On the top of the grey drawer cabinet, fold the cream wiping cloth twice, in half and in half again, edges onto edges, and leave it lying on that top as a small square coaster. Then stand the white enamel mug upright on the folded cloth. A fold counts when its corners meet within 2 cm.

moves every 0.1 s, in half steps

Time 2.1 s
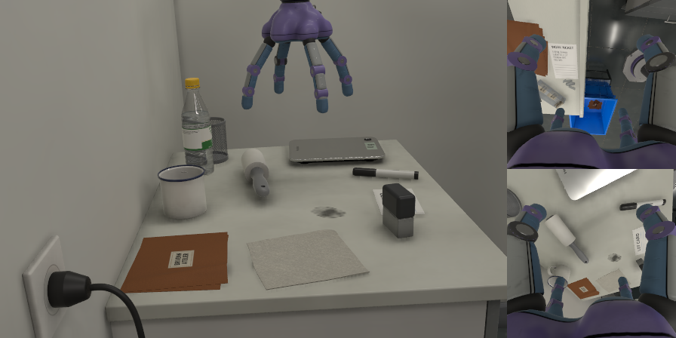C518 R520553529500600500533500406196t500390679i609500679m500609679r391500679 L637553352500600500423500564195t500610679i610500679m500390679r390500679

hold
Ri503500499r497500499
Ri513500494r487500494
Ri523500489r477500489
Ri526500486r474500486
Ri521500486r479500486
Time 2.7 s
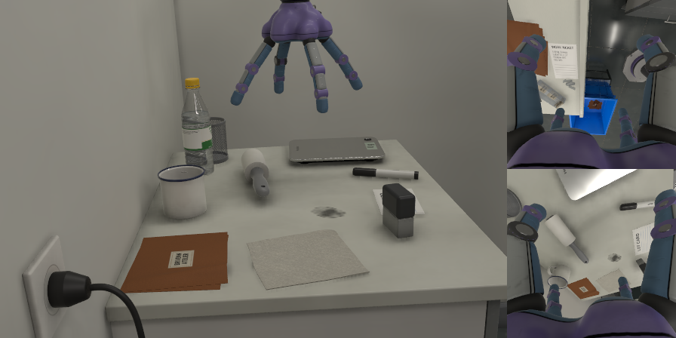C518 R520553529500600500533500406196t500390679i636500666m500609679r364500666 L637553352500600500423500564195t500610679i610500679m500390679r390500679

Ri514500489r486500489
Ri505500495r495500495
Ri506500494r494500494
Rt500501500m500499500
R514502484494498494500t500512500m500488500
R536504458483492483500
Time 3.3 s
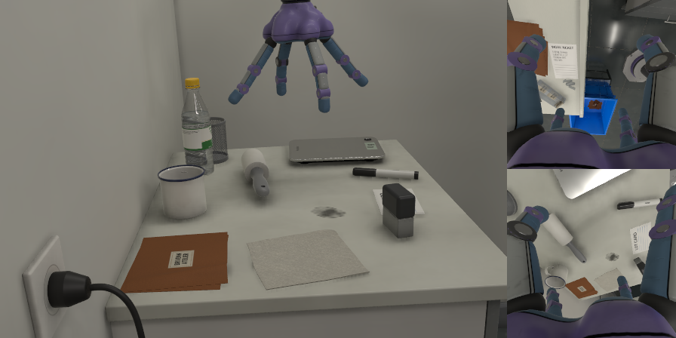C518 R521553528502600499533498406192t500394679i640500663m500605679r360500663 L637553352500600500423500564195t500610679i610500679m500390679r390500679

R550502437474490478500t500510499m500490499
R551496429468490476500t500506499m500490499
R546490425466494477500t500506500m500489500
R541484421464496481500t500506500m500488500
R533480418462500482500t500507500m500487500
